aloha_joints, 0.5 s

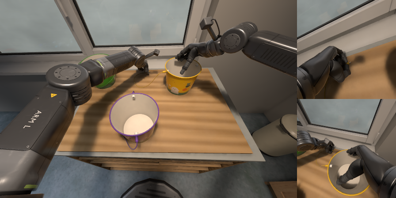R joints 115 35 -94 80 95 -43 51, 689 -59 163, -7 56 -82, 99 13 0, 96, tips 15 -13 123, 21 104 125, 4 107 125, -13 107 121, -28 105 102. L joints 106 12 -108 42 80 -44 60, 808 120 4, 6 -23 -97, -96 -26 0, 0, tips 18 -37 106, 20 -54 108, 6 -44 65, -10 -41 57, -22 -41 52. Torso joints 107. Base. Head 9 34. Camera 229 12 462, 61 12 -78, 14 -99 -4
[1.855, 0.214, -1.884, 0.725, 1.400, -0.760, 1.045, 0.00, 0.018, -0.037, 0.106, 0.020, -0.054, 0.108, 0.006, -0.044, 0.065, -0.010, -0.041, 0.057, -0.022, -0.041, 0.052, 2.015, 0.610, -1.638, 1.403, 1.665, -0.754, 0.882, 1.00, 0.015, -0.013, 0.123, 0.021, 0.104, 0.125, 0.004, 0.107, 0.125, -0.013, 0.107, 0.121, -0.028, 0.105, 0.102, 0.107, 0.000, 0.000, 0.000, 0.149, 0.601]

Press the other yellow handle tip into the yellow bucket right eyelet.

[1.855, 0.213, -1.884, 0.723, 1.400, -0.759, 1.044, 0.00, 0.019, -0.046, 0.100, 0.021, -0.044, 0.101, 0.006, -0.045, 0.062, -0.010, -0.042, 0.057, -0.021, -0.041, 0.051, 2.156, 0.532, -1.814, 1.597, 1.083, -0.945, 1.938, 1.00, 0.015, -0.013, 0.123, 0.021, 0.106, 0.124, 0.004, 0.107, 0.125, -0.013, 0.108, 0.121, -0.028, 0.105, 0.102, 0.107, 0.000, 0.000, 0.000, 0.149, 0.601]
